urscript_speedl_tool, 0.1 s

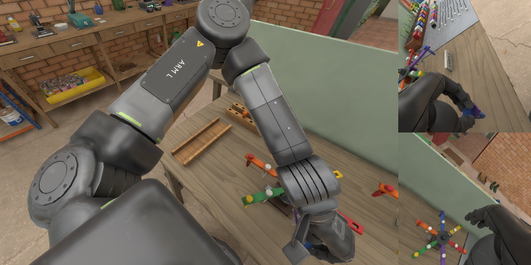R 494 80 11, 0 100 0, 71 0 71, 96, tips 15 -12 123, 21 106 124, 4 106 125, -13 107 122, -28 104 102. L 244 453 48, -3 100 2, -84 -3 55, 9, tips 15 -34 125, 23 -57 125, 7 -61 125, -10 -43 55, -22 -42 51. Base. Head 45 48. Camera 589, -1 75 66, 100 2 0

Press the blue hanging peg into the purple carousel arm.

speedl(in_tool([0.000, 0.000, 0.000, 0.00, 0.00, 0.00]), a=5) # right
rq_move(0) # right
set_thumb([0.000, 0.000, 0.000]) # right
set_index([0.000, 0.000, 0.000]) # right
set_middle([0.000, 0.000, 0.000]) # right
set_ring([0.000, 0.000, 0.000]) # right
set_little([0.000, 0.000, 0.000]) # right
speedl(in_tool([0.004, -0.001, 0.030, 0.00, 0.00, 0.00]), a=5) # left
rq_move(255) # left
set_thumb([0.000, 0.000, 0.000]) # left
set_index([0.000, 0.000, 0.000]) # left
set_middle([0.000, 0.000, 0.000]) # left
set_ring([0.000, 0.000, 0.000]) # left
set_little([0.000, 0.000, 0.000]) # left
set_base([0.000, 0.000, 0.00])
set_head([0.00, 0.00])
